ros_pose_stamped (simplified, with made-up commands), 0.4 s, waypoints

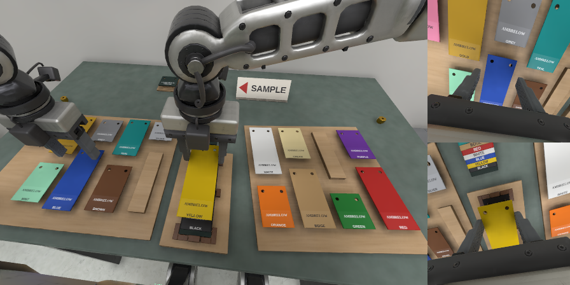R 319 50 74, 0 0 -100, 0 -100 0, 57. L 313 325 52, 0 0 -100, 1 -100 0, 66. Base. Head 6 52. Camera 115 8 375, 62 7 -78, 11 -99 0
right_pose: {position: {x: 0.3186, y: 0.0496, z: 0.0739}, orientation: {x: -1.000, y: -0.001, z: -0.002, w: 0.002}}
right_gripper: {position: 0.0573}
left_pose: {position: {x: 0.3125, y: 0.3249, z: 0.0521}, orientation: {x: -1.000, y: -0.006, z: -0.002, w: 0.001}}
left_gripper: {position: 0.0663}
base: {forward: 0.0000, left: 0.0000, turn_left: 0.000}
head: {pan: 0.108, tilt: 0.901}

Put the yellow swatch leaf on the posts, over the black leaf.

right_pose: {position: {x: 0.3179, y: 0.0494, z: 0.0502}, orientation: {x: -1.000, y: -0.002, z: -0.002, w: 0.002}}
right_gripper: {position: 0.0534}
left_pose: {position: {x: 0.3121, y: 0.3243, z: 0.0404}, orientation: {x: -1.000, y: -0.006, z: -0.002, w: 0.001}}
